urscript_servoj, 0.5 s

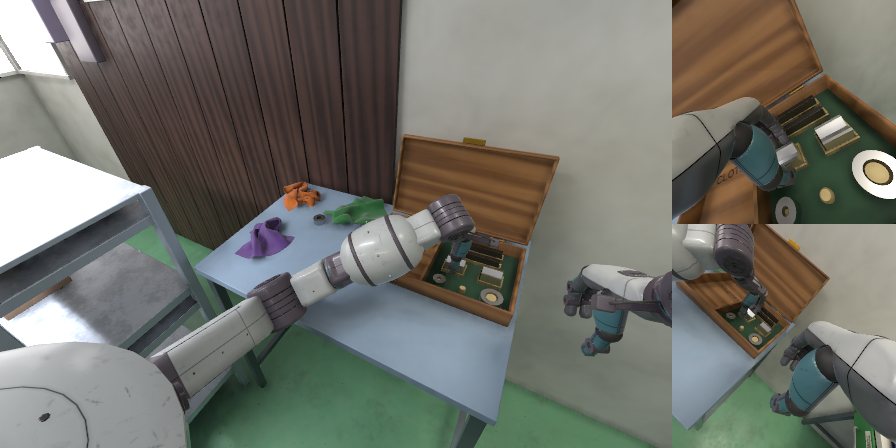R joints 125 73 -68 112 -96 77 -156, 711 -371 1055, 0 1 -100, 97 26 0, 55, tips 21 20 153, 30 95 154, 5 96 154. L joints 105 2 -51 70 26 -91 48, 940 -124 900, 0 -1 -100, -100 -2 0, 43, tips 22 -26 153, 30 -90 155, 6 -90 154. Torso joints 297. Base. Camera 239 -205 1554, 65 45 -61, 52 -85 -8
servoj([2.1893, 1.2773, -1.1845, 1.9469, -1.6825, 1.3357, -2.7209]) # right
rq_move(137) # right
set_thumb([0.021, 0.020, 0.153]) # right
set_index([0.030, 0.095, 0.154]) # right
set_middle([0.005, 0.096, 0.154]) # right
servoj([1.8281, 0.0436, -0.8975, 1.2288, 0.4522, -1.5809, 0.8310]) # left
rq_move(163) # left
set_thumb([0.022, -0.026, 0.153]) # left
set_index([0.030, -0.090, 0.155]) # left
set_middle([0.006, -0.090, 0.154]) # left
set_torso([0.297])
set_base([0.000, 0.000, 0.0000])

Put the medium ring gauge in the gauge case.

rq_move(138) # right
servoj([1.8333, 0.0402, -0.8952, 1.2247, 0.4532, -1.5837, 0.8289]) # left
set_thumb([0.021, -0.026, 0.153]) # left
set_base([0.000, 0.000, 0.0002])
